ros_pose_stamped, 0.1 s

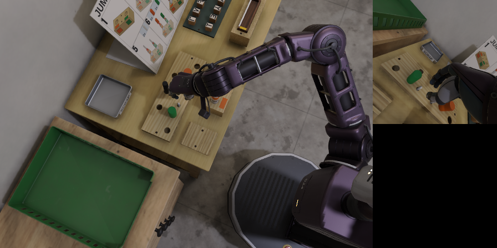R 566 -113 93, 0 -3 -100, 100 9 -1, 17, tips 13 25 104, 20 54 105, 5 54 105, -8 33 56, -18 33 50. Base. Camera 412 137 920, 13 -21 -97, -91 -41 -3
pose: {position: {x: 0.5661, y: -0.1133, z: 0.0927}, orientation: {x: 0.676, y: 0.737, z: -0.012, w: 0.008}}
gripper: {position: 0.0168}
thumb: {thumb_x: 0.0125, thumb_y: 0.0250, thumb_z: 0.1044}
index: {index_x: 0.0196, index_y: 0.0544, index_z: 0.1049}
middle: {middle_x: 0.0051, middle_y: 0.0544, middle_z: 0.1055}
ring: {ring_x: -0.0083, ring_y: 0.0335, ring_z: 0.0556}
little: {little_x: -0.0181, little_y: 0.0325, little_z: 0.0501}
base: {forward: 0.0000, left: 0.0000, turn_left: 0.000}

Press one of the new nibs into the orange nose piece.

pose: {position: {x: 0.5735, y: -0.1028, z: 0.0592}, orientation: {x: 0.676, y: 0.737, z: -0.003, w: -0.001}}
gripper: {position: 0.0181}
thumb: {thumb_x: 0.0122, thumb_y: 0.0239, thumb_z: 0.1046}
index: {index_x: 0.0195, index_y: 0.0539, index_z: 0.1049}
middle: {middle_x: 0.0050, middle_y: 0.0548, middle_z: 0.1056}
ring: {ring_x: -0.0084, ring_y: 0.0333, ring_z: 0.0552}
little: {little_x: -0.0179, little_y: 0.0325, little_z: 0.0500}
